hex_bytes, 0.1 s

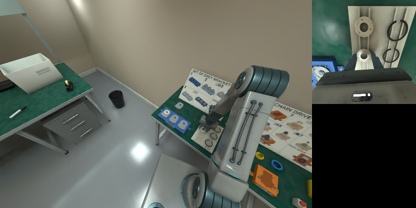R 373 745 379, -1 100 0, 81 0 -58, 44. Base. Camera 768, 0 76 65, 100 0 0

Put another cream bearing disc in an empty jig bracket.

7FC7F0777800800800A77800800800
